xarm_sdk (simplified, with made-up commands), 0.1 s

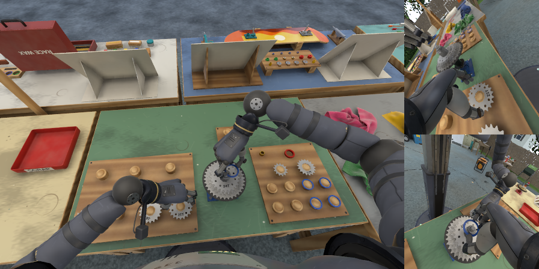R 346 -116 186, -24 -9 -97, -51 86 5, 25, tips 17 20 107, 17 74 108, 6 45 63, -10 43 56, -22 42 51. L 292 60 67, 1 -2 -100, -19 98 -3, 74, tips 15 -2 125, 24 -92 126, 6 -92 125, -10 -40 66, -21 -39 59. Base. Head -5 55. Camera 122 -6 720, 57 -5 -82, -8 -100 0
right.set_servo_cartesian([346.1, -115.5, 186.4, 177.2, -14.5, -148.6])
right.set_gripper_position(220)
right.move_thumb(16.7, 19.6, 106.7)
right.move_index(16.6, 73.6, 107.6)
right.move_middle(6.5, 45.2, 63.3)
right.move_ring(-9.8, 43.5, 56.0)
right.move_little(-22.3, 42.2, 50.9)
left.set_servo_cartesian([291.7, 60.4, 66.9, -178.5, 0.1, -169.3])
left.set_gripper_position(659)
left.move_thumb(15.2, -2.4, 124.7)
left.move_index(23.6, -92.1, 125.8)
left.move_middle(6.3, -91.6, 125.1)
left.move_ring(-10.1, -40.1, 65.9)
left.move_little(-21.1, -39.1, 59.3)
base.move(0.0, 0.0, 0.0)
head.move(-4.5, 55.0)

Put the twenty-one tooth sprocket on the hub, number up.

right.set_servo_cartesian([350.1, -104.7, 175.3, 177.1, -14.3, -148.7])
right.set_gripper_position(83)
right.move_thumb(16.7, 23.6, 105.7)
right.move_index(17.4, 68.6, 105.7)
right.move_middle(6.5, 45.2, 63.4)
right.move_ring(-9.9, 43.6, 55.7)
right.move_little(-21.7, 41.5, 51.6)
left.set_servo_cartesian([291.6, 60.2, 67.3, -178.5, 0.1, -169.3])
left.set_gripper_position(661)
left.move_thumb(15.3, -2.1, 124.6)
left.move_index(23.7, -91.9, 125.9)
left.move_middle(6.3, -91.8, 125.1)
left.move_ring(-10.1, -40.1, 65.7)
left.move_little(-21.5, -39.5, 59.1)
